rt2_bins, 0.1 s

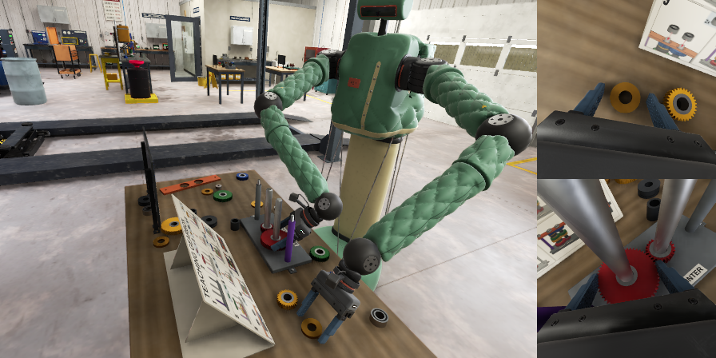R 853 135 799, 48 -58 -66, -78 -63 -1, 97. L 1019 408 774, 59 -16 -79, -26 -97 0, 74. Base. Camera 1469 635 1395, -67 -60 -43, -69 72 6

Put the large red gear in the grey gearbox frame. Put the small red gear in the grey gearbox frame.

0 128 128 128 128 128 128 0 128 128 128 128 128 128 165 128 128 128
